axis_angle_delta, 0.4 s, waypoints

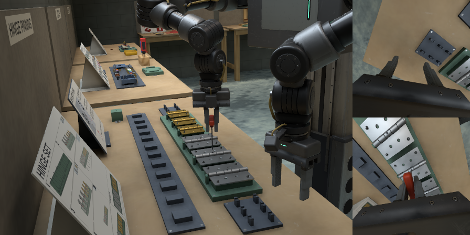R 388 -66 125, 1 0 -100, -78 62 0, 15. L 466 306 104, 0 0 -100, -1 -100 0, 66. Base. Camera 1050 781 514, -51 -80 -31, -83 55 -6

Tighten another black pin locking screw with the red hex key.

right position: 0.0 0.0 0.2; rotation: -0.02 0.00 1.00 29.3; gripper: 0.0
left position: 0.0 0.0 0.0
